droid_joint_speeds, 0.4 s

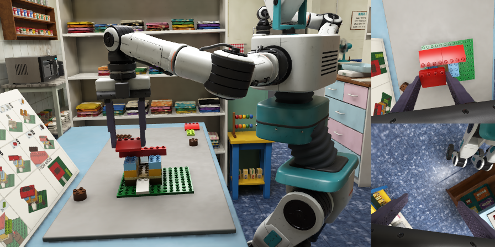R joints -7 114 30 112 -59 100 -147, 341 -377 1080, 0 0 -100, 0 100 0, 128. L joints 86 108 -71 107 -84 104 -47, 262 559 974, 0 -1 -100, -73 -68 1, 63. Torso joints 322. Base. Camera -353 1082 1222, 61 -75 -25, -78 -62 -3

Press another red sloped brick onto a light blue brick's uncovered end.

[0.00, 0.00, 0.00, 0.00, 0.00, 0.00, 0.00, 0.00, 0.00, 0.02, -0.01, 0.02, -0.01, -0.02, -0.02, 0.59, 0.000, 0.000, 0.000, 0.000]
